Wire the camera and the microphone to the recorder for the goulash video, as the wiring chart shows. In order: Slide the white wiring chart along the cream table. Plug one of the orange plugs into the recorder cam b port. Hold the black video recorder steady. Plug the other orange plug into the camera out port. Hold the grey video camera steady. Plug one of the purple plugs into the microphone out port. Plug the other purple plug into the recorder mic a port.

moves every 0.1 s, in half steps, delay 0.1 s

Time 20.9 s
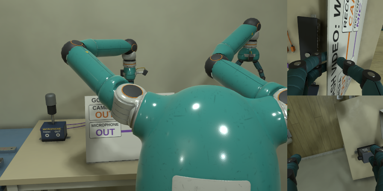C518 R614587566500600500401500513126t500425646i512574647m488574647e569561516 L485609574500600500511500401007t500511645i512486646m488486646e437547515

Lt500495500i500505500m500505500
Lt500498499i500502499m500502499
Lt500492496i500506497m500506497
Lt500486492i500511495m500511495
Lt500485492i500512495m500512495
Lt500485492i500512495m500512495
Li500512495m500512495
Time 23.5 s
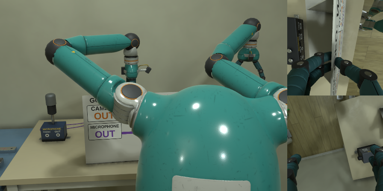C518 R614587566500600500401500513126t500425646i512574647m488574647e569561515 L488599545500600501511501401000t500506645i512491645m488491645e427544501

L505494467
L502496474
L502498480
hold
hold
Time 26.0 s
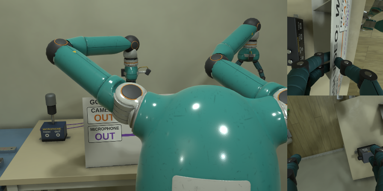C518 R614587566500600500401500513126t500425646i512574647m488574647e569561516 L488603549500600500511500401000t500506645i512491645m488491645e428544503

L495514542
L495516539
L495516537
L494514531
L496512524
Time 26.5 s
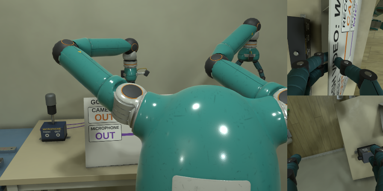C518 R614587566500600500401500513126t500425646i512574647m488574647e569561516 L486607560500600500511500401000t500506645i512490646m488490646e432546509

L497510518
L499506512
L500502506
L500500502
hold
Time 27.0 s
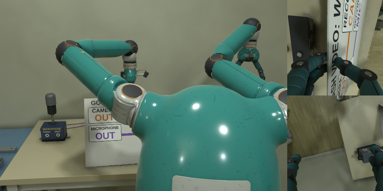C518 R614587566500600500401500513126t500425646i512574647m488574647e569561516 L486609565500600500511500401000t500506644i512490646m488490646e434547511

hold
Lt500493497i500506498m500506498
L500498502t500499500i500501500m500501500
Lt500502500i500499500m500499500
L500498502t500503500i500497500m500497500
L500498502t500503499i500496499m500496499
L500496502t500510500i500492500m500492500
L499486508t500518500i500487500m500486500
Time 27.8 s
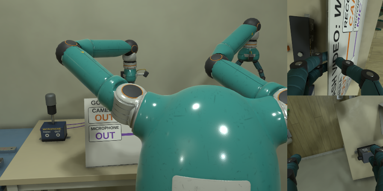C518 R614587566500600500401500513126t500425646i512574647m488574647e569561516 L486609565500600500511500401006t500509645i512487646m488487646e434547511

L497472516t500515501i500490500m500490500e510488505
L494456527500498500500m500494500e517484507
L485446535500496500500e519486511
L455462542498488500500e508494503
L427482544500478500500
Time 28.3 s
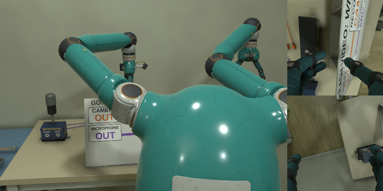C518 R614587566500600500401500513126t500425646i512574647m488574647e569561515 L484600571500600500513500401034t500526645i512475646m488475646e437544513

L411502543502474500500
L413524539500472502500
L432552533500474502500
L454574528500478502500
L470576520502482500500
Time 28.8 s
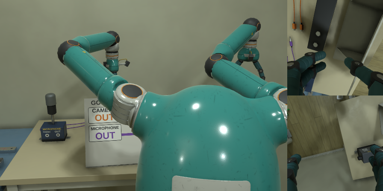C518 R614587566500600500401500513126t500425646i512574647m488574647e569561516 L464603582500600500535500406034t500526646i512475646m488475646e435548513

L479564516502488500500e498516506
L485548511502490500500
L489534509500492500500
L494520504
hold
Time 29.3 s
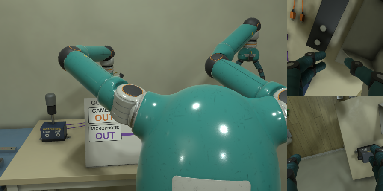C518 R614587566500600500401500513126t500425646i512574647m488574647e569560515 L458619586500600500546500411034t500526646i512475646m488475646e434553515

hold
hold
hold
B503504497
B507510492
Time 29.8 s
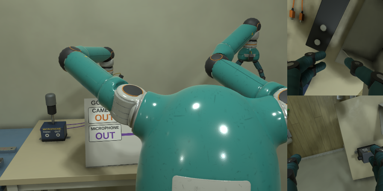C518 R614587566500600500401500513126t500425646i512574647m488574647e569560515 L458620586500600500546500411034t500526646i512475646m488475646e434553515

B513516486
L496504504500500500500 B517522481
B521527477
B524531475
B526533473
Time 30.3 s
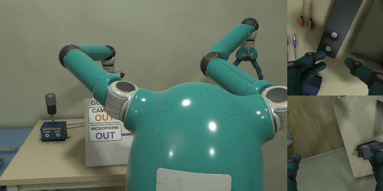C518 R612587570500600500402500519126t500425646i512574647m488574647e565561523 L458620600500600500541500409034t500526646i512475646m488475646e430553530

L498502502 B527533472
B526533472
B525531474
B522527476
B518522480
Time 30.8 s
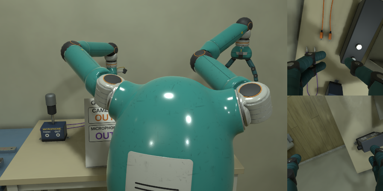C518 R610587580500600500404500529126t500425646i512574647m488574647e557560537 L459620625500600500532500405034t500526646i512475646m488475646e425553559

B513517485
B508511491
hold
hold
hold
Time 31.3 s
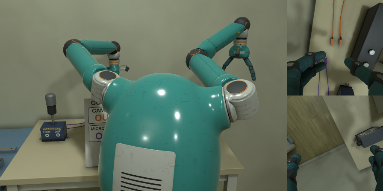C518 R609587585500600500406500533126t500425646i512574647m488574647e555560544 L461620637500600500527500404034t500526646i512475646m488475646e424553572

hold
hold
hold
hold
hold
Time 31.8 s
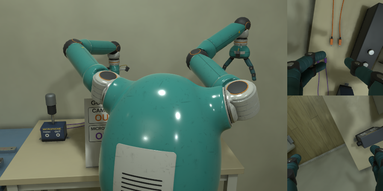C518 R609587584500600500406500533126t500425646i512574647m488574647e555561544 L461620636500600500527500404034t500526646i512475646m488475646e424553571

L500512500
L499530502
L497548505
L498560507500502500500
L498574509
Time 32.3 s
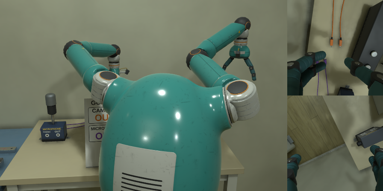C518 R609587584500600500406500533126t500425646i512574647m488574647e555560544 L461626637500600500527500404034t500526646i512475646m488475646e424555572

L498584509
L498588509500502500500e513534517
L496582507e515530516
L497572505
L497560505
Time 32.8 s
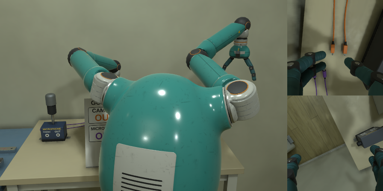C518 R609587584500600500406500533126t500425646i512574647m488574647e555560544 L460648639500600499525500403034t500526646i512475646m488475646e427564577

L499546504
L499532504
L501516502
hold
L500500500
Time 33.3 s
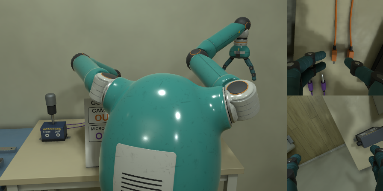C518 R609587584500600500406500533126t500425646i512574647m488574647e555560544 L460659640500600500526500403034t500526646i512475646m488475646e429570579

hold
L498502501
L497512505
L494522508
L496530507500502500500
L498530507
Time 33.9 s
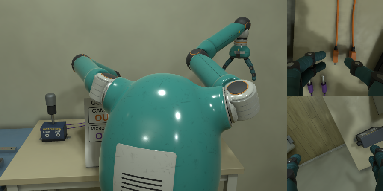C518 R609587584500600500406500533126t500425646i512574647m488574647e555560544 L459661641500600500526500403034t500526646i512475646m488475646e430572579

L497520509
L496508514
L495500518
L495498518
L495498520
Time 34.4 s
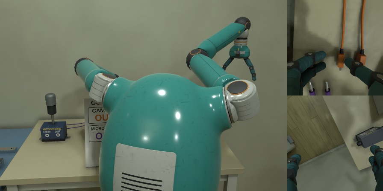C518 R609587584500600500406500533126t500425646i512574647m488574647e555560544 L458666644500600500525500403034t500526646i512475646m488475646e433576581

L495498520
L495498518
L494500516
L496500514
L498500509
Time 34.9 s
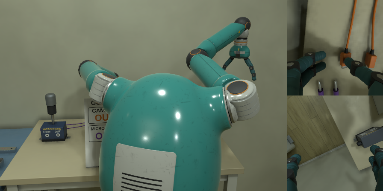C518 R610587584500600500406500533126t500425646i512574647m488574647e555560544 L457665649500600500525500403034t500526646i512475646m488475646e436579583

L501496498
L505490488
L508486479e483470492
L510490472
L507494481
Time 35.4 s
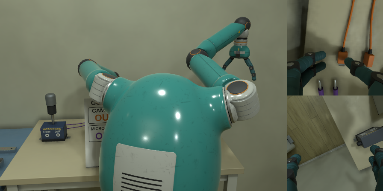C518 R609587584500600500406500533126t500425646i512574647m488574647e555560544 L458664648500600500525500403034t500526646i512475646m488475646e435576582

L502498493
hold
hold
L502510499
L502518499
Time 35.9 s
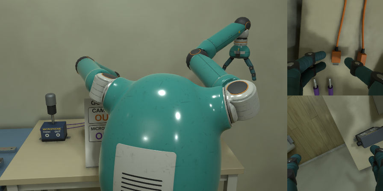C518 R609587584500600500406500533126t500425646i512574647m488574647e555561544 L459663645500600500525500403034t500526646i512475646m488475646e433574581

L502522499
L501520498
L501518498500502500500
L501512498
L502506499
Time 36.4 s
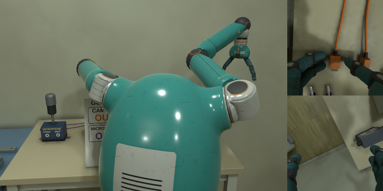C518 R609587584500600500406500533126t500425646i512574647m488574647e555561544 L459669645500600500524500403034t500526646i512475646m488475646e434577582

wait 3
L500502500
hold
L500502500
hold
hold
L498502501t500495500i500504500m500505500
L498500499
Lt500495500i500504500m500505500
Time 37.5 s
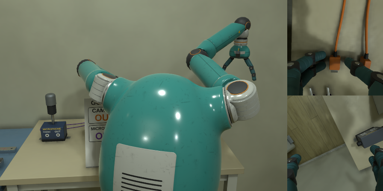C518 R610587584500600500406500533126t500425646i512574647m488574647e555561544 L459669645500600500524500403033t500526646i512475646m488476647e434578582

L498500501t500495500i500504500m500505500
Lt500495500i500504500m500505500
Lt500495500i500504500m500505500
Lt500495500i500504500m500505500
Lt500500499i500504500m500500499
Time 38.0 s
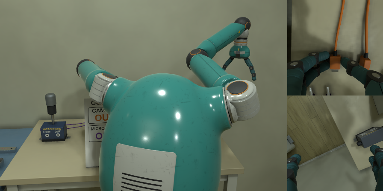C518 R609587584500600500406500533126t500425646i512574647m488574647e555561544 L459669644500600500524500403019t500519646i512482646m488483647e434577582

Lt500495498i500503499m500504498
Lt500483493i500511496m500513495
Lt500473487i500518492m500520492
Lt500471484i500521490m500523490
Lt500472485
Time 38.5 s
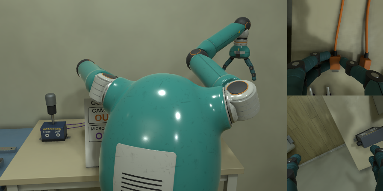C518 R609587584500600500406500533126t500425646i512574647m488574647e555561544 L459669644500600500524500403015t500516645i512483646m488484646e434577582

L500498500t500475487i500520491m500521491
L500486500t500481492i500515494m500517494
L502470499500502500500
L517456493500512500500
L532450482500524500500
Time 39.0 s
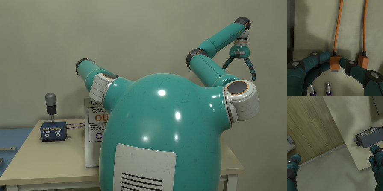C518 R609587584500600500406500533126t500425646i512574647m488574647e555561544 L459666644500600500523500403015t500516645i512483646m488484646e433576581

L554448472500534500500
L566448462500542500500e501458496
L579454456500546500500
L581464451498546501500
L587474449498544501500
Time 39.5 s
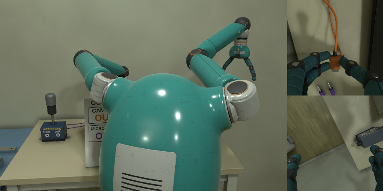C518 R609587584500600500406500533126t500425646i512574647m488574647e555561544 L474652636500600501491501400015t500516645i512484646m488484646e432566580

L587478447500540500500
L589480447500538500500e529484508
L588484445498538501500e538482510
L583490442498538501500e539488511
L579498437498538499500e536494510
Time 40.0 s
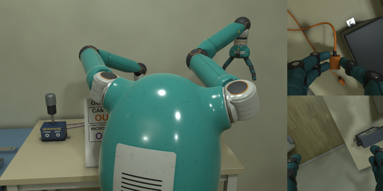C518 R609587584500600500406500533126t500425646i512574647m488574647e555560544 L497646621500600501454500411015t500516645i512484646m488484646e439561582

L573512430499536498500e536500510
L565520424499534498500e536502510
L551536418498532501500
L538542418500532500500
L513542423499540498500
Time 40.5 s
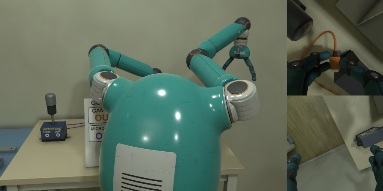C518 R610587584500600500406500533126t500425646i512574647m488574647e555561544 L516650602500600500427500432015t500516645i512484646m488484646e449562585

L482540430498550499500
L452530450498552499500
L435520469498550499500e445498485
L432512482498542499500
L440506488498536501500
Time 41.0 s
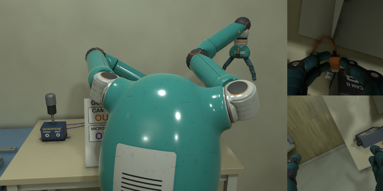C518 R609587584500600500406500533126t500425646i512574647m488574647e555560544 L509659586501600499405500469015t500516645i512483646m488485646e443564584

L454506493498528501500
L467504495498520501500
L482502497
hold
hold
